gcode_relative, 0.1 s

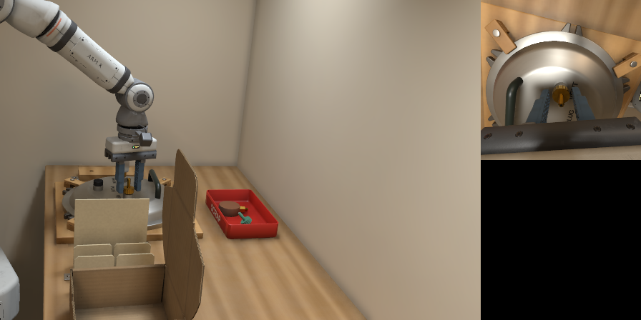R 443 -7 92, -1 -1 -100, -100 0 1, 34. Camera -118 -1182 615, 57 76 -31, 82 -57 11

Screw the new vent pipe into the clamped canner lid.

G91 G1 X0.0 Y0.0 Z0.0 A0.0 B0.0 C0.0 S0.4
